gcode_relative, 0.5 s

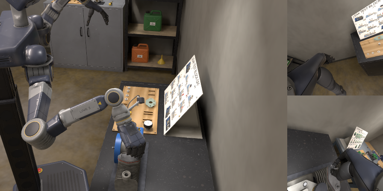R 391 -608 147, 1 -2 -100, 35 -94 2, 1, tips 15 36 124, 16 58 126, 7 45 64, -10 43 57, -22 42 51. L 422 298 359, 0 0 -100, -100 0 0, 96, tips 15 12 123, 21 -106 124, 4 -106 125, -13 -107 122, -28 -104 102. Base. Camera 156 -1294 887, 29 79 -55, 95 -32 4

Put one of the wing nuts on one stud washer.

T1 G91 G1 X0.1 Y0.3 Z1.6 A0.0 B0.0 C0.0 S5.3
T1 M100 (thumb) -0.9 -11.2 2.3
T1 M100 (index) -1.9 12.4 3.0
